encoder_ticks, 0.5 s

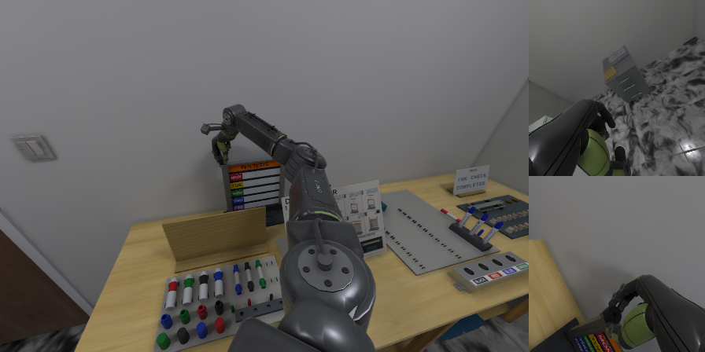R joints 82 76 -62 61 72 -71 8, 499 -656 326, -1 -1 -100, 91 -42 -1, 21, tips 14 28 124, 25 64 126, 6 64 125, -10 40 59, -21 40 53. L joints 100 71 -84 77 61 -85 52, 520 565 351, -2 -3 -100, -66 -75 4, 19, tips 17 -23 106, 17 -71 108, 6 -44 74, -10 -40 66, -21 -39 60. Torso joints 466. Base. Head -66 31. Camera 59 -83 678, 34 -78 -52, -92 -40 0
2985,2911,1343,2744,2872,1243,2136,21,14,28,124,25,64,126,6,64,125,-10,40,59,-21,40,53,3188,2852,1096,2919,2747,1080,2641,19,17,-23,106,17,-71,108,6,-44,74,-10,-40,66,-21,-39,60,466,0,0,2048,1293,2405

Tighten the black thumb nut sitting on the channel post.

3024,2806,1287,2750,2551,1008,2776,7,18,49,118,23,53,122,5,55,122,-10,42,56,-21,41,52,3185,2853,1095,2920,2747,1084,2643,20,17,-23,106,17,-71,108,6,-44,73,-10,-41,65,-21,-39,60,469,0,0,2048,1295,2405
